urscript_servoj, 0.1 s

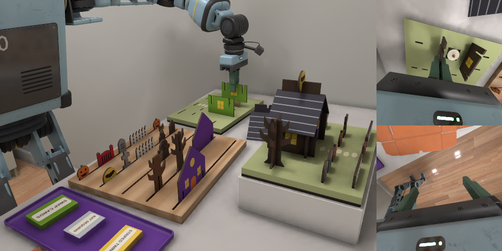R joints 68 102 -48 119 -82 90 -160, 310 -507 1057, 0 0 -100, 0 -100 0, 110. L joints 108 85 -113 89 90 -68 10, 382 589 886, 0 0 -100, 10 -99 0, 4. Torso joints 477. Base. Camera 1026 -334 1235, -63 67 -40, 74 67 -5
servoj([1.1846, 1.7826, -0.8375, 2.0755, -1.4239, 1.5628, -2.7993]) # right
rq_move(0) # right
servoj([1.8908, 1.4773, -1.9741, 1.5571, 1.5752, -1.1928, 0.1811]) # left
rq_move(247) # left
set_torso([0.477])
set_base([0.000, 0.000, 0.0000])

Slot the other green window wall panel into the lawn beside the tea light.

servoj([1.8813, 1.4725, -1.9768, 1.5516, 1.5769, -1.1807, 0.1804]) # left
rq_move(255) # left
